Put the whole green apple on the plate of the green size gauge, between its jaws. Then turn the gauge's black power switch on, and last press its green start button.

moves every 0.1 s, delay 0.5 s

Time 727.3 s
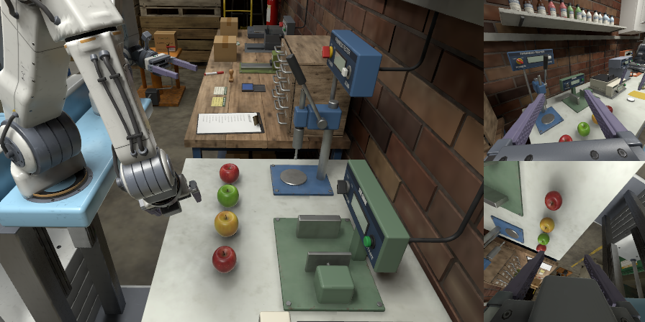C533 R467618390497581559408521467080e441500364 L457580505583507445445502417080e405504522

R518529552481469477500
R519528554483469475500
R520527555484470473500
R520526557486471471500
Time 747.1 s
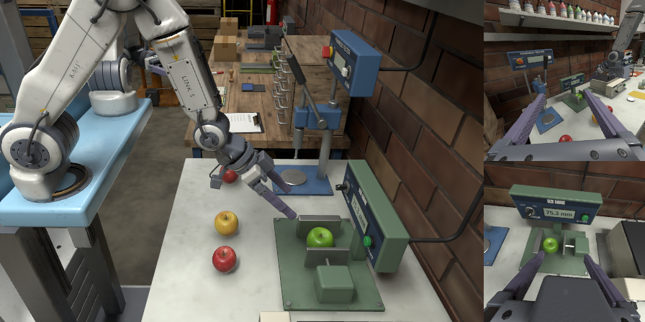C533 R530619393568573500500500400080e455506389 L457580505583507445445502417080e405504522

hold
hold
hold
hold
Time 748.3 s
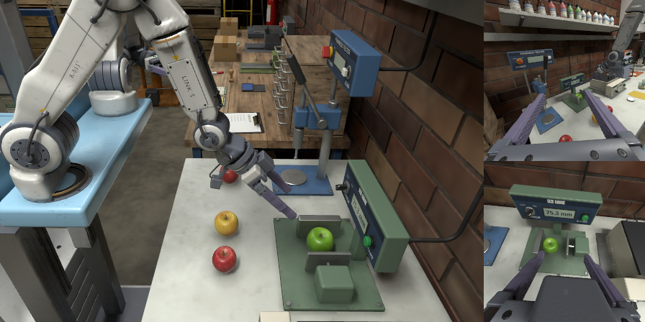C533 R530619393568573500500500400080e456506389 L457580505583507445445502417080e405504522

done
